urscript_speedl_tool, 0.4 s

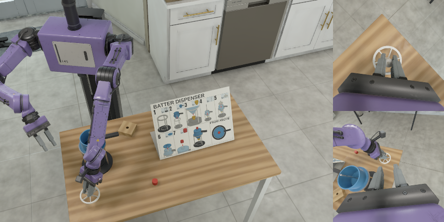R -495 1086 800, 50 68 -53, -72 -1 -69, 30. L -351 1290 696, -24 91 -32, -80 0 60, 19. Base. Camera 2132, 0 74 68, 100 0 0

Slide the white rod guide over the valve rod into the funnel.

speedl(in_tool([0.000, 0.000, 0.000, 0.00, 0.00, 0.00]), a=5) # right
rq_move(175) # right
speedl(in_tool([0.001, 0.000, -0.001, 0.00, 0.00, 0.00]), a=5) # left
rq_move(255) # left
set_base([0.000, 0.000, 0.000])
